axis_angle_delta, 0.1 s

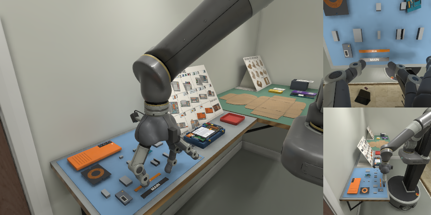R 413 354 850, 0 0 -100, -14 -99 0, 60, tips 0 -43 176, 30 124 157, 0 40 178, -30 124 157. Base. Camera 131 664 1183, 61 -72 -33, -76 -65 -1

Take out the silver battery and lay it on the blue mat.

position: 0.4 -2.4 1.7; rotation: 0.00 0.00 -1.00 8.0; gripper: 4.9; thumb: 0.0 0.9 -0.2; index: 0.0 -0.2 0.3; middle: 0.0 -1.3 -0.3; ring: 0.0 -0.1 0.1
base: 0.0 0.0 0.0
